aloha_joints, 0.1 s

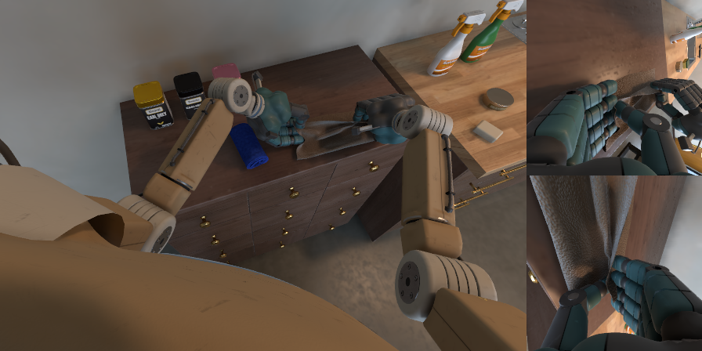R joints 31 -6 64 12 -50 -32, 721 -32 985, 63 33 -70, 52 49 70, 0, tips 0 -12 180, 43 5 183, 14 5 183, -14 5 183, -43 5 183. L joints 10 10 95 37 -69 124, 585 166 993, 53 -45 -72, 33 -67 66, 0, tips 0 11 179, 43 -5 183, 14 -5 183, -14 -5 183, -43 -5 183. Torso joints 732. Camera 79 30 1613, 44 21 -87, 43 -90 0
[0.175, 0.173, 1.656, 0.637, -1.200, 2.172, 0.00, 0.000, 0.011, 0.179, 0.043, -0.005, 0.183, 0.014, -0.005, 0.183, -0.014, -0.005, 0.183, -0.043, -0.005, 0.183, 0.541, -0.102, 1.119, 0.209, -0.871, -0.560, 0.00, 0.000, -0.012, 0.180, 0.043, 0.005, 0.183, 0.014, 0.005, 0.183, -0.014, 0.005, 0.183, -0.043, 0.005, 0.183, 0.732]

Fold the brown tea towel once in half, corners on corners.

[0.175, 0.173, 1.657, 0.637, -1.201, 2.173, 0.00, 0.000, -0.016, 0.164, 0.043, 0.008, 0.177, 0.014, 0.008, 0.177, -0.014, 0.008, 0.177, -0.043, 0.008, 0.177, 0.540, -0.102, 1.120, 0.208, -0.871, -0.559, 0.00, 0.000, 0.019, 0.162, 0.043, -0.008, 0.177, 0.014, -0.008, 0.177, -0.014, -0.008, 0.177, -0.043, -0.008, 0.177, 0.732]
